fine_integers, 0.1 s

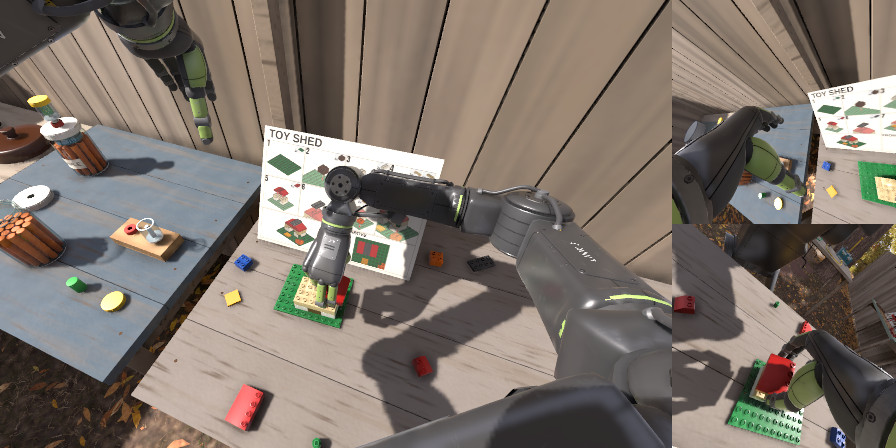R 379 -93 99, -1 0 -100, -81 58 1, 57, tips 15 5 125, 24 77 125, 7 78 125, -10 41 58, -21 40 53. L 528 56 431, 0 0 -100, -100 0 0, 96, tips 15 12 123, 21 -106 124, 4 -106 125, -13 -107 122, -28 -104 102. Base. Camera 98 -20 653, 62 -17 -77, -26 -96 0
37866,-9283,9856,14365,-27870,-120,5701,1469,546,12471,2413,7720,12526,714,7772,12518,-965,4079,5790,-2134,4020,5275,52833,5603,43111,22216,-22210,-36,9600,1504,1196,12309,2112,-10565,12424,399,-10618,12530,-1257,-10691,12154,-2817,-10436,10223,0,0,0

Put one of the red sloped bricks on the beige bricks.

38759,-8521,9488,15035,-27544,-79,4221,1852,5218,11398,2167,5353,11934,537,5574,11722,-972,4130,5695,-2110,4063,5189,52841,5620,43105,22221,-22217,-33,9600,1503,1196,12309,2112,-10565,12424,399,-10618,12530,-1257,-10691,12154,-2817,-10436,10223,-6,11,0
